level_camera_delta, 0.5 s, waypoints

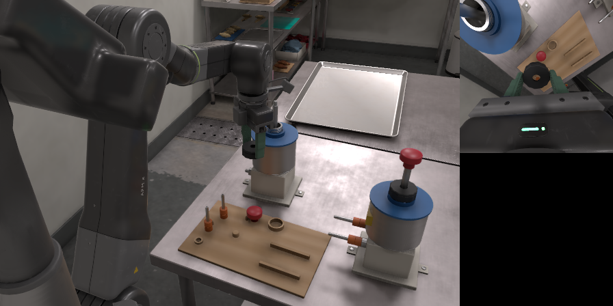R 37 566 884, 0 100 0, 44 0 -90, 54. Base. Camera 791, -2 55 84, 100 4 0

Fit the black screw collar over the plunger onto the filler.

R541411578500470499491 B500500500
